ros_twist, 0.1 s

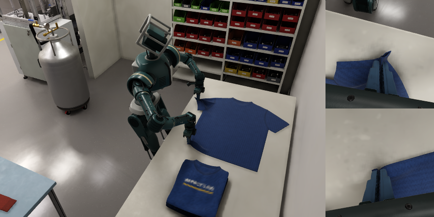R 380 -192 827, -1 0 -100, 0 100 0, 5. L 287 264 844, 0 -1 -100, -1 100 -1, 4. Base. Camera 802 -1417 2156, -35 70 -63, 90 43 -3

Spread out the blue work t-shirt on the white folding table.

right_twist: {linear: {x: 0.020, y: 0.002, z: 0.042}, angular: {x: 0.00, y: 0.00, z: 0.00}}
right_gripper: {position: 0.002}
left_twist: {linear: {x: 0.032, y: 0.002, z: 0.082}, angular: {x: 0.00, y: 0.00, z: 0.00}}
left_gripper: {position: 0.002}
cmd_vel: {linear: {x: 0.000, y: 0.000}, angular: {z: 0.00}}
